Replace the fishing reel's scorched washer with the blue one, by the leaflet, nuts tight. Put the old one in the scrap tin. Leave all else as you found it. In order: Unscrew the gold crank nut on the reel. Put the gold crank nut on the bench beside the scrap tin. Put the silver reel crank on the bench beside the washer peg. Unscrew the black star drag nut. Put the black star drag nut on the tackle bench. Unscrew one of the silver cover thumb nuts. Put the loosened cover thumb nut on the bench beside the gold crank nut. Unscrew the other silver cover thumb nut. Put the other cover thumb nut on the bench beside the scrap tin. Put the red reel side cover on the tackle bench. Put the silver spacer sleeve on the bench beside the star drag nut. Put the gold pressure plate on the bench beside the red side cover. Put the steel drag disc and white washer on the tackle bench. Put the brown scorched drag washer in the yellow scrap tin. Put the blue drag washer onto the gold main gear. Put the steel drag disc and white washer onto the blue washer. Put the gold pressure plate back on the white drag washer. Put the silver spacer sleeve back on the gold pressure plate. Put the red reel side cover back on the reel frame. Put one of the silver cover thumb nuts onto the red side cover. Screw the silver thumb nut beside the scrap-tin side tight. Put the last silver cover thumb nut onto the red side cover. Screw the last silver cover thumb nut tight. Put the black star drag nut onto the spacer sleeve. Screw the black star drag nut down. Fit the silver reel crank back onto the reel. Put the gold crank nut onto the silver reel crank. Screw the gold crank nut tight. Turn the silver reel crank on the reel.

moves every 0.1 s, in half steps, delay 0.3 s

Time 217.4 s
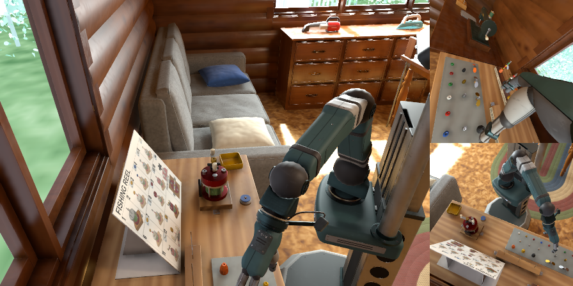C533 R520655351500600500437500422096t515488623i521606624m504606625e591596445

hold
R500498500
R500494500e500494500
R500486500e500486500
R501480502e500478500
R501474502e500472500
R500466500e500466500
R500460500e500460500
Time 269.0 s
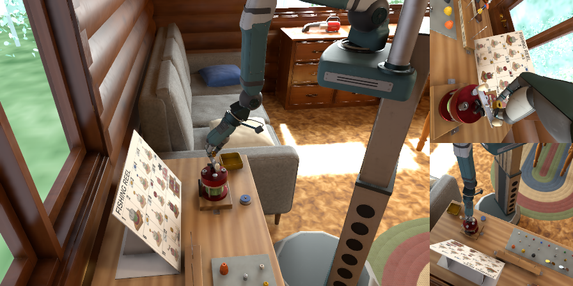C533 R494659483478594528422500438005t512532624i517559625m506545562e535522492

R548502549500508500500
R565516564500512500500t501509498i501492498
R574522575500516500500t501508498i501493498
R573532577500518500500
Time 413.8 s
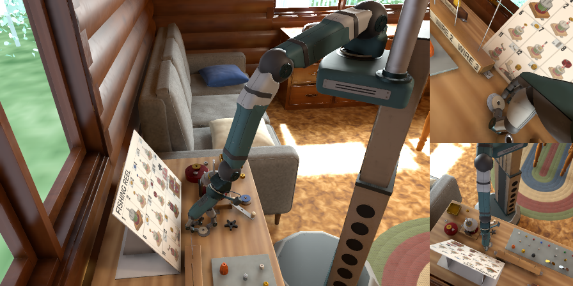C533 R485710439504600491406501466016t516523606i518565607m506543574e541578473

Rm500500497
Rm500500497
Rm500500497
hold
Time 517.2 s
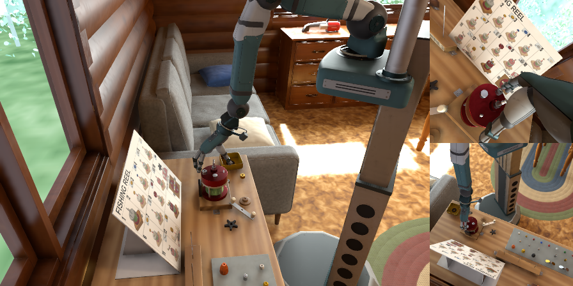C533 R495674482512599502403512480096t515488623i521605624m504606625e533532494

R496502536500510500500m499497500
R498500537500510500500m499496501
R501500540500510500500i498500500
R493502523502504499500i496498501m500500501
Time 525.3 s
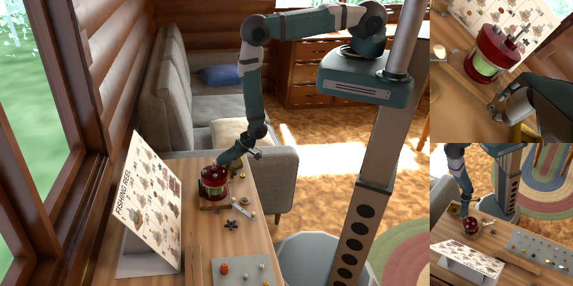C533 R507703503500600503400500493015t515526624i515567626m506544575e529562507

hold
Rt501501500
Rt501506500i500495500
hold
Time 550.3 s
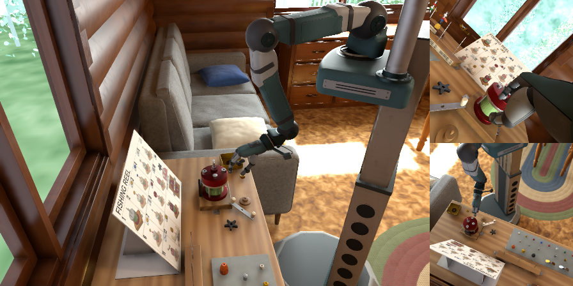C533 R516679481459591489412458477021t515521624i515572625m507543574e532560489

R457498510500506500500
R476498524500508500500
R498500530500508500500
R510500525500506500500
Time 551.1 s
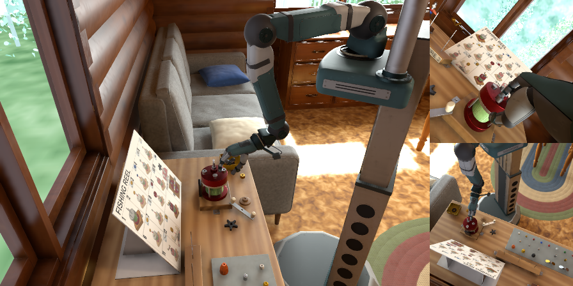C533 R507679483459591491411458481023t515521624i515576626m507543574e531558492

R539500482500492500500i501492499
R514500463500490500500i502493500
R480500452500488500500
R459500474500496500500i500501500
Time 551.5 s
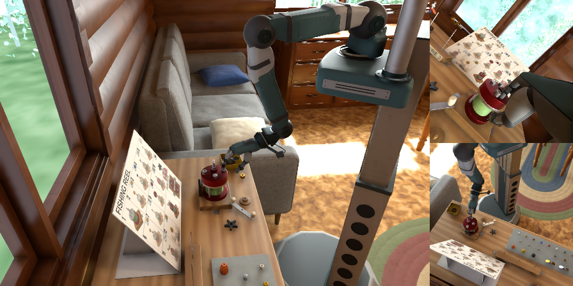C533 R512679485459591491411458482023t515521624i514575625m507543574e531559493

R458500502500502500500i500503500
R476498524500508500500
R495498529500508500500
R511500527500506500500
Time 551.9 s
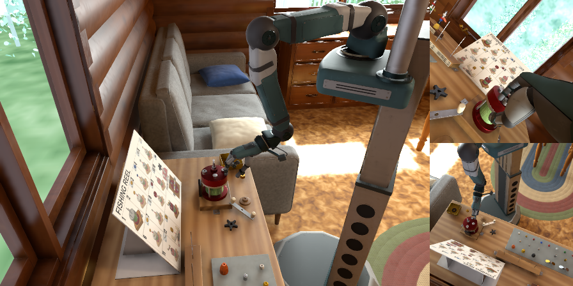C533 R510679478459591489412458477020t515521624i515569625m507543574e532558488

R516500520500504500500
R520500515i500496500
R525500509
R535500496500496500500i500493499
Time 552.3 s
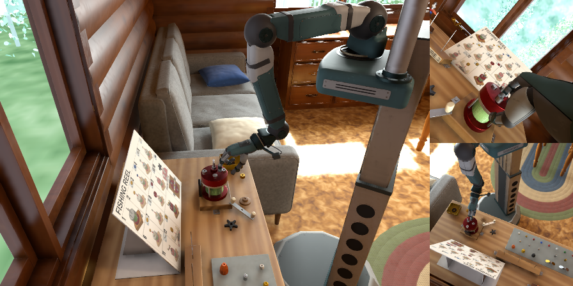C533 R507679483459591491411458481023t515521624i515575625m507543574e531558492

R542500485500494500500i501492499
R533500477501492502500i502493499
R517500474501492502500i501496500
R505500483i500501500
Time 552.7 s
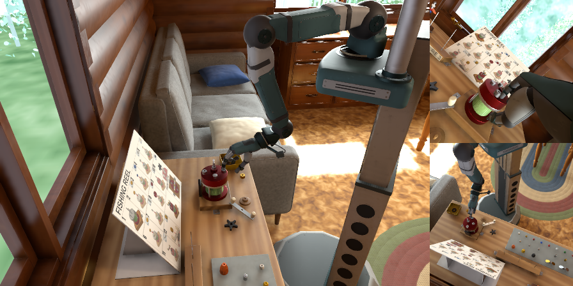C533 R512679485459591491411458482023t515521624i514576626m507543574e531559493

R501500494i500503500
hold
hold
R482500486500498500500
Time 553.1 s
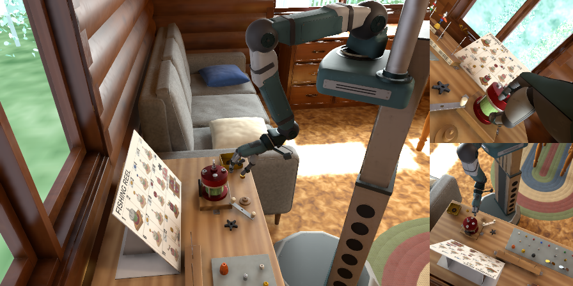C533 R516679481459590489412457477020t515521624i515570625m507543574e532561489

R463500478500496500500
R453500489500500500500
R456500509500506500500
R476498524500508500500
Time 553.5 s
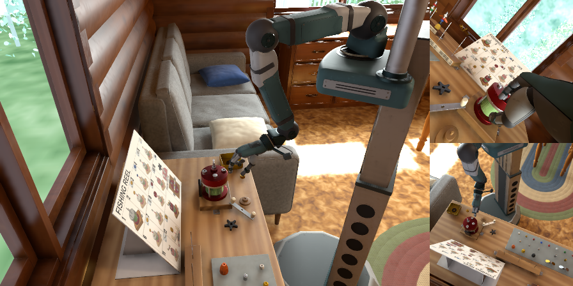C533 R515679480459590489413457477021t515521624i515572625m507543574e532560489

R498498530500508500500
R511498527500506500500
R513500520500504500500i500498500
R518500514i500496500
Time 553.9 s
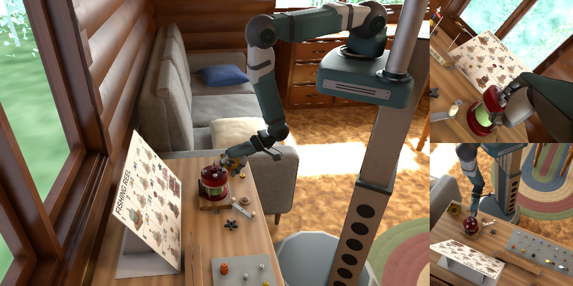C533 R507679481459590490412457479021t515521624i515572625m507543574e531558491

R526500507i500495500
R536500497500496500500i500493500
R540500484500492500500i501491499
R514500463500490500500i502492499
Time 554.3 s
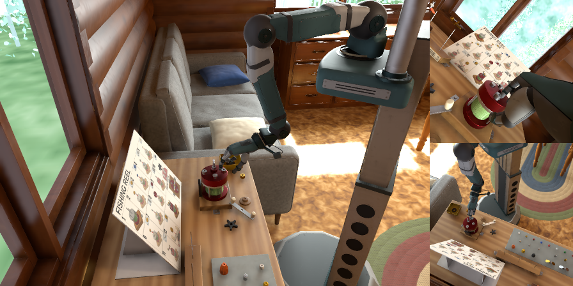C533 R508679485458590491411457482024t515521624i515577626m507543574e531559493

R481502449502488499500
R458500469500494500500i500501500
R456500502500502500500i500503500
R471498528500508500500
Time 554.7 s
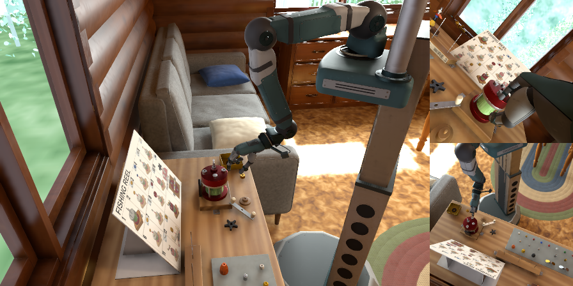C533 R514679482459590490412457479020t515521624i515570625m507543574e531560490

R491498535500510500500
R509500528
R519500518500504500500
R524500512
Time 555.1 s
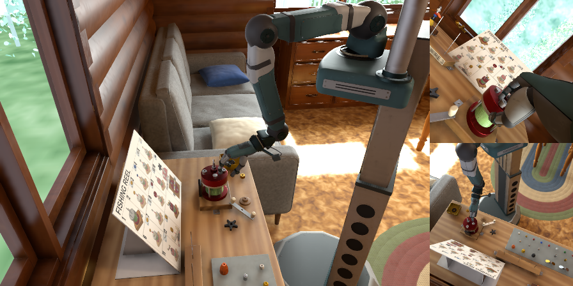C533 R506679481459591490412458479021t515521624i515572625m507543574e531558491

R529500505500500500500i500497500
R538500493500496500500i501495500
R537500479500492500500i501494500
R513500462500490500500i502492500
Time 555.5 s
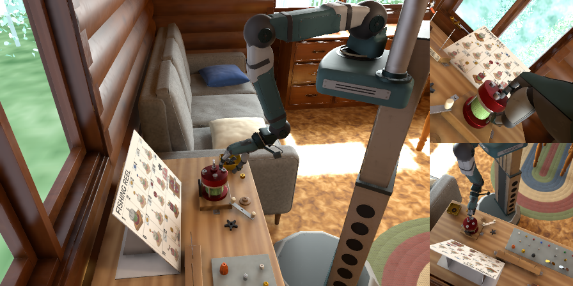C533 R509679485459591491411458482023t515521624i515576625m507543574e531559493

R482500448501488502500i503490500
R458502456503492500500
R451500490502500499500
R470500523500506500500i500502500
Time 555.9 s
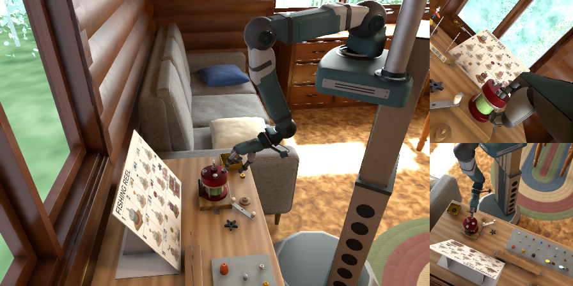C533 R514679484459591490412458481023t515521624i514575626m507543574e531560492

R493500536500508500500i499503499
R511500530500506500500
R521500517500504500500i499501500
R524500512
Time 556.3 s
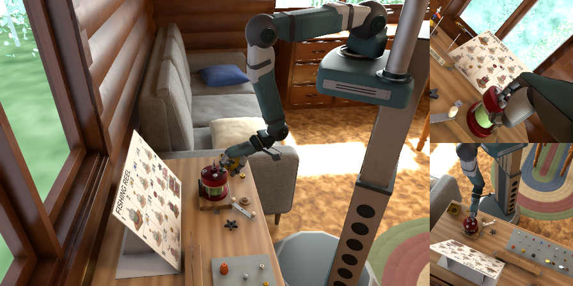C533 R506679481459590490412457479020t515521624i516569626m507543574e531558490

R528500506
R535500493500496500500i501495499
R537500479500492500500i501495499
R510500464500490500500
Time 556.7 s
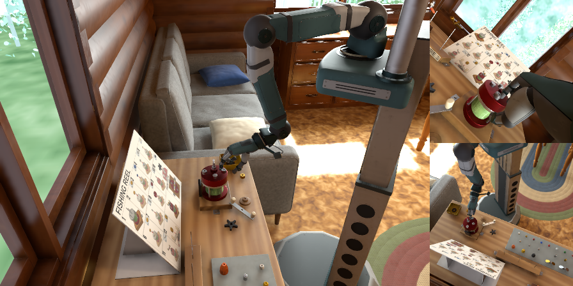C533 R509679485458591491411458482024t515521624i514577626m507543574e531559493

R484496447501488502500i503491499
R465498451i503490499
R455500459504494502500i503494500
R466504473504496499500i502501501
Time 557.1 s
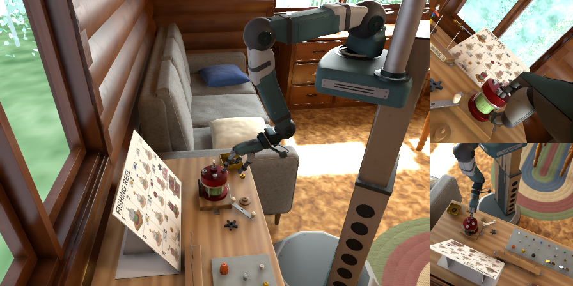C533 R513680485459591490411458481024t515521624i513578625m507543574e531560492

R480508488503498498500i501509503
R497510492503500498500i500516504
R506512495i500519504
R513510497i501520504
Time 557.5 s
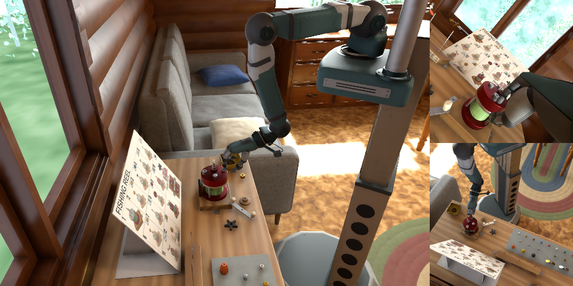C533 R508678485458590490412457482014t515521624i516557622m507543574e531558493

R518508496i501519503
R524506489500496500500i501516502
R531502478500492500500i501512501
R525498473500490500500
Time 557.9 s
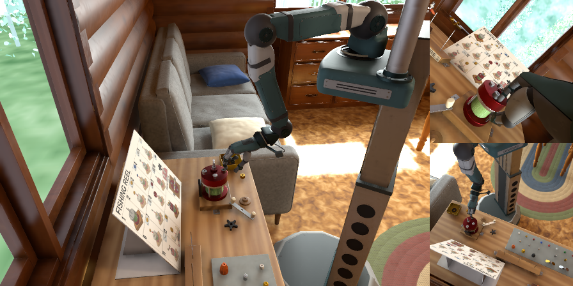C533 R510679485458590491411457482019t515521624i516567624m507543574e531559493

R517494469501490502500i504500500
R513492467i505496500
R510492467i506493500
Ri506490500
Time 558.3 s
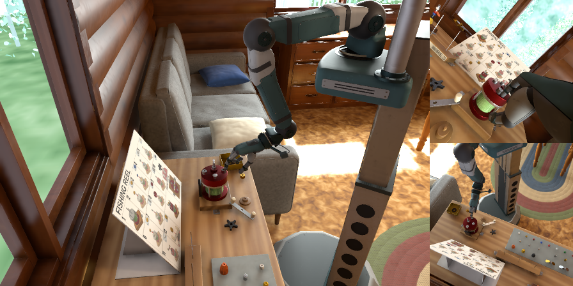C533 R514680485460591490411458481027t515521624i512584626m507543574e531561492

R511492466504490505500i506488500
Ri506486500
R513494467i507484500
R514494466i507483499
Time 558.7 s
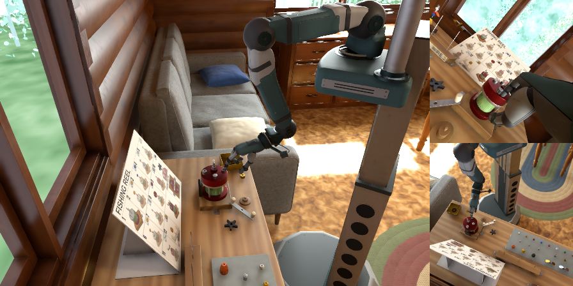C533 R514680485460591490411459482027t515521624i512584626m507543574e531561492

Ri507482498
Ri507480498
Ri507479497
Ri507477497
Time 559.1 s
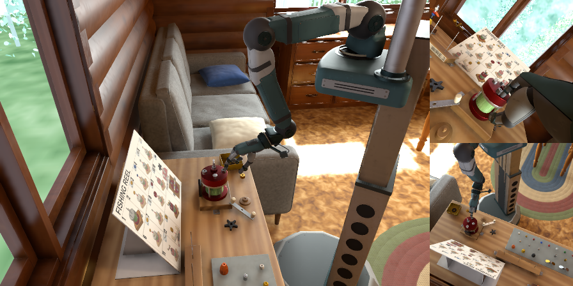C533 R514680485460591490411458482026t515521624i513582626m507543574e531560492

Ri507477496
Ri507476496
Ri507475495
Ri507475495
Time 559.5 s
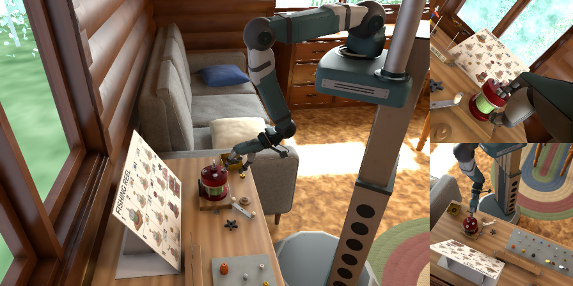C533 R514680485459591490411458482025t515521624i513579626m507543574e531560492

Ri503489497
R504500489i498512503
Ri497516504
R500500500i496512502
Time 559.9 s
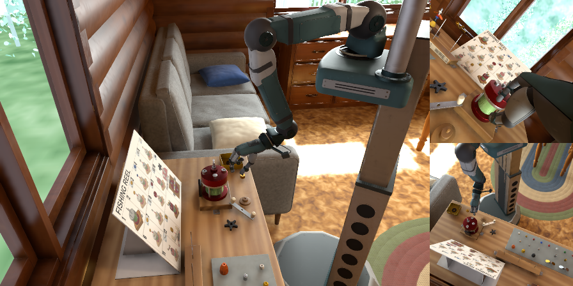C533 R516679482459591489412458479014t515521624i520557622m507543574e531561490

R500498497500500500500i497505501
hold
R500494500
R500476500
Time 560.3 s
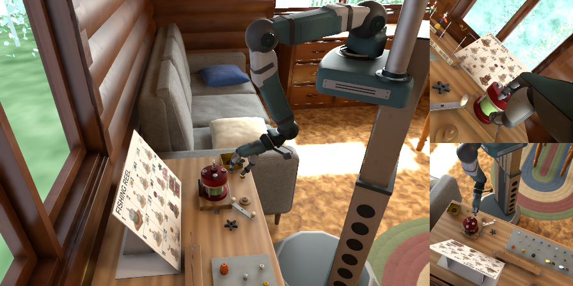C533 R516679481459591489412457477020t515521624i517569625m507543574e532561489

R500456497
R500444497
R500442497
R498450491500498497500
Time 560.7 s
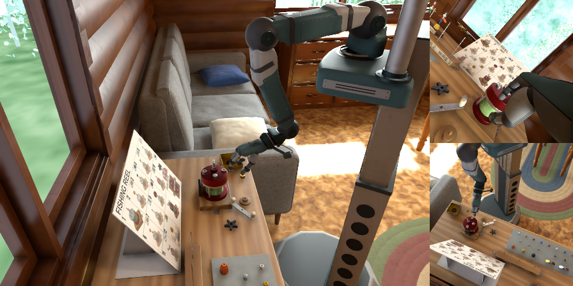C533 R516677481459591489412457478021t515521624i515572626m507543574e532559489

R497466480501494492500
R492486458503490485500
R488502439504486476500
R485512423506484472500
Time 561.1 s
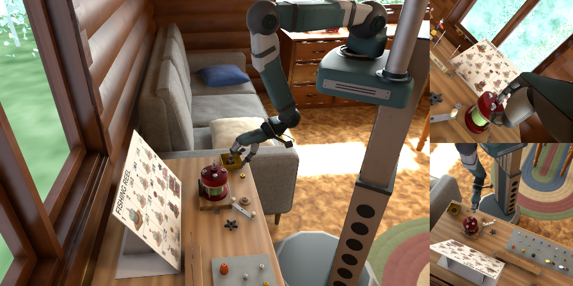C533 R516666480460591489412458477021t515521624i515572626m507543574e532547489

R485516413507484469500
R484526408508484468500
R484540411509486470500
R489562425510488474500
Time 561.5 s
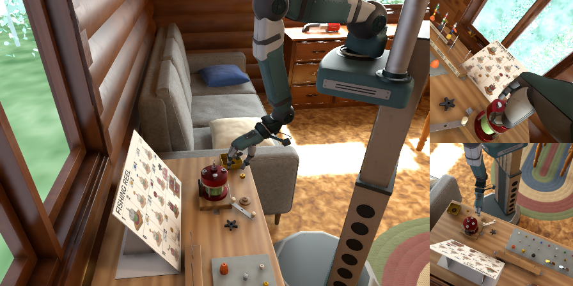C533 R514666469474596489409472468021t515521624i515572626m507543574e536537481

R494580444507492479500
R496592465504496489500
R499592483502498496500
R501574494
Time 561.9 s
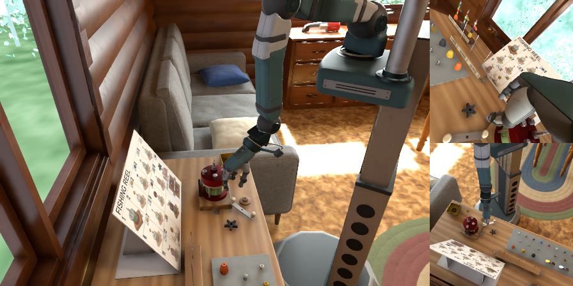C533 R512675452496600494410494458021t515521624i515572626m507543574e540536472

R502550499500500500500
R500526500
hold
hold
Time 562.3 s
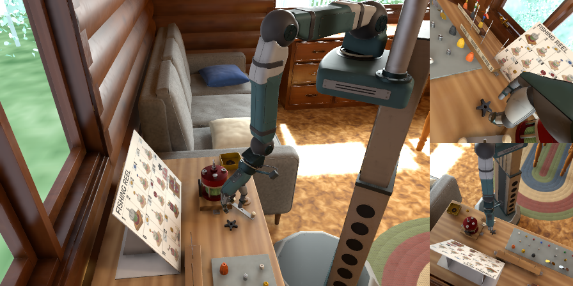C533 R511693447502600496410500455021t515521624i515572626m507543574e540552468

hold
hold
hold
hold
hold
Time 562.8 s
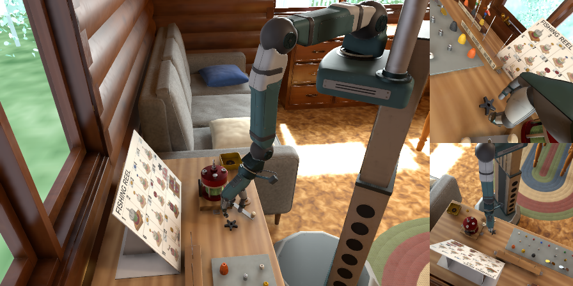C533 R511696447502600496410500456021t515521624i515572626m507543574e540556468

hold
R497514492503494500500
R493528485504490502500
R492538481505490503500
R494538482504490502500
R497534490
R499526496
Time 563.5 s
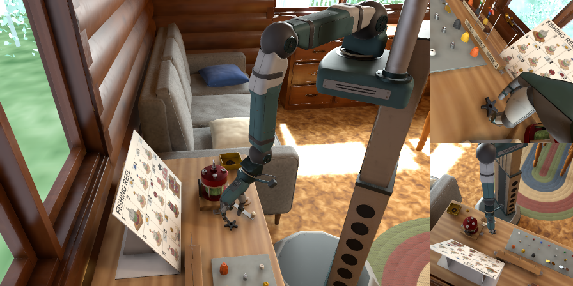C533 R510700445501600498412500452021t515521624i515572626m507543574e540559468

R500514500
hold
hold
Rt500512500i500487500
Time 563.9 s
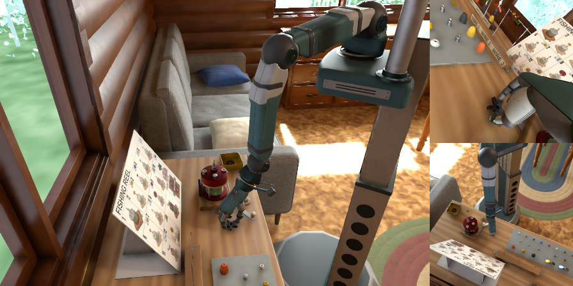C533 R510706443500600500414500449021t515521624i515572626m507543574e542566467

hold
Rt500512500i500492499
Rt501499500i501496499
Rt501504498i502490497m500500499
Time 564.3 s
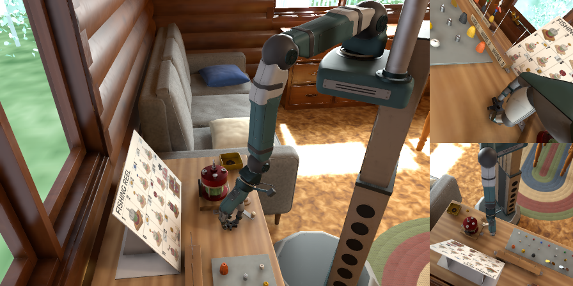C533 R509706443500600500414500449018t515524624i515570626m507543574e542566467

Rt501509497i502484496m500500497
Rt502515495i503482494
Rt501516495m500500497
Rm500500497
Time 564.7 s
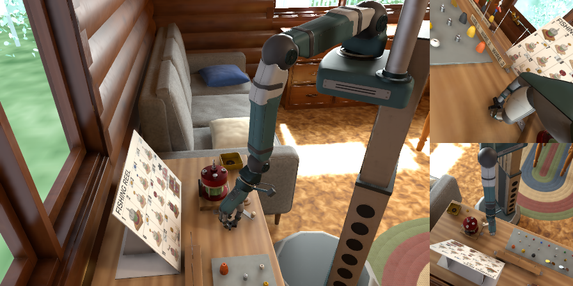C533 R509706443500600500414500449008t515529624i516562626m507543574e542566467

Rm500500497
Rm500500497
hold
Rm500500497
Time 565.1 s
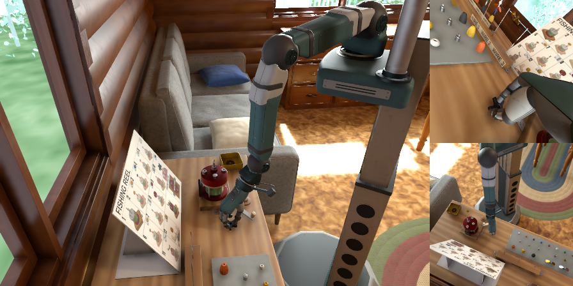C533 R510706443500600500414500449007t515530624i516561625m507543569e542566467

hold
R500498500t502516496m500500497
R500490500
R500478500
R500456500t502511497i501489497m500501499
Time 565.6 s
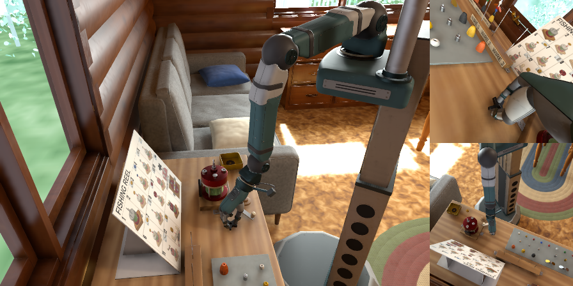C533 R510706443500600500414500449007t515530624i516561625m507543565e542566467

R500430500t501507498i500493498
R500408500t501508498m500501499
R500396500t501510497i501490497
R498390504t501512497i502489497
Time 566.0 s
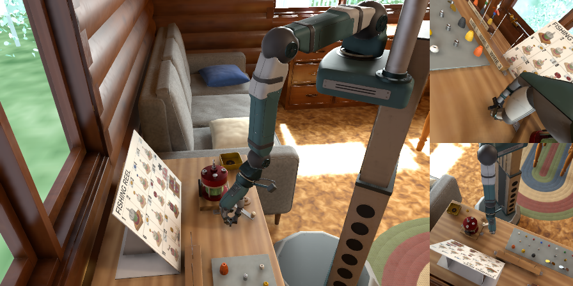C533 R510700443500600500414500449008t515530624i516561626m507544563e541561467

R496388511500502500500t501513496i502487496
R490396526500506500500t501514495i502485495
R482412545502510499500t502516495i503484495
R473434567502516499500
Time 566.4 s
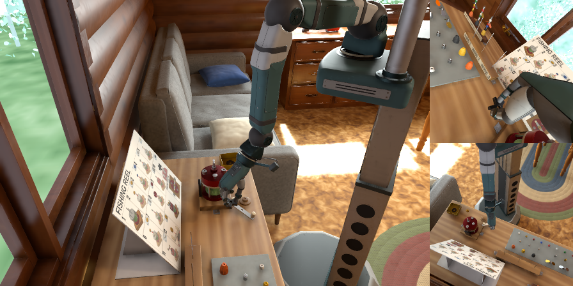C533 R509678444500600500414500449008t515530624i515561626m507545563e542541467

R467454587500522500500
R460472602500526500500
R457486607502526499500
R458494602502524499500
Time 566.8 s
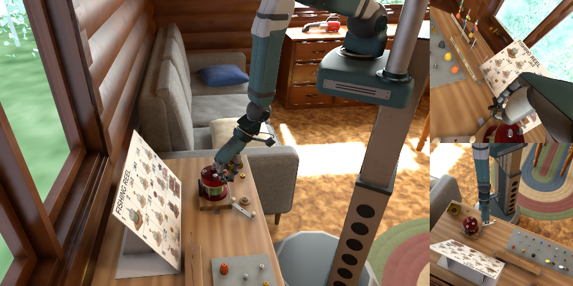C533 R505661454500600500410500457008t516530624i516561626m507545563e543523475

R463498590500522500500
R473506569500516500500
R484520545500510500500
R493524523
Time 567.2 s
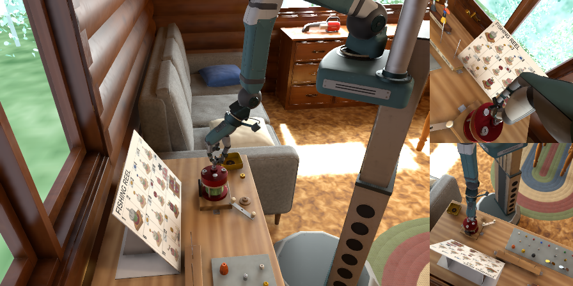C533 R497658474500600500404500474008t516530624i517561626m507545563e540519488

R497516510
R498504504501500502500
hold
hold
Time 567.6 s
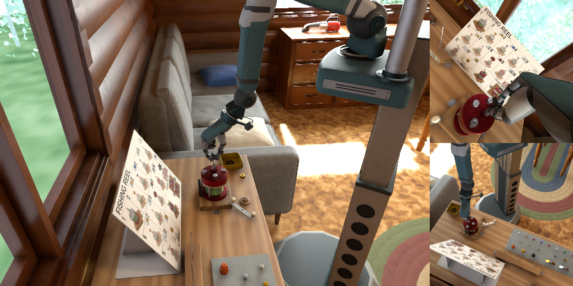C533 R494662482500600500402500480008t516530624i517561626m507545563e537522495

hold
hold
hold
hold
hold
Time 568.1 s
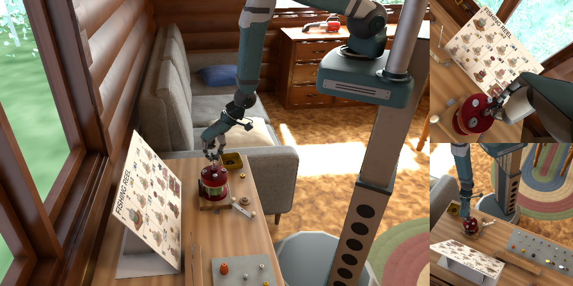C533 R494662482500600500402500480008t516530624i517561626m507545563e537523495

R502504499
R502508499
R502512499
R502512499500500500500
R500512500
R500510500
R500510500
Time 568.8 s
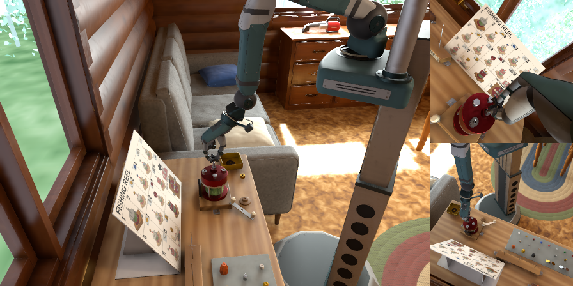C533 R494664482500600500402500480008t516530624i517561626m507545563e536524495

R500512500
R500512500
R500512500
R500516500
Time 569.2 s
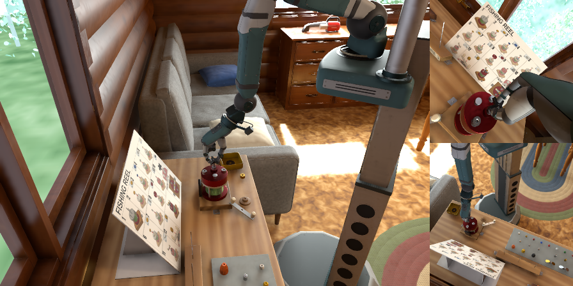C533 R494666482500600500402500480008t516530624i517561626m507545563e535526494

R500518500
R500512500t503515496
hold
hold
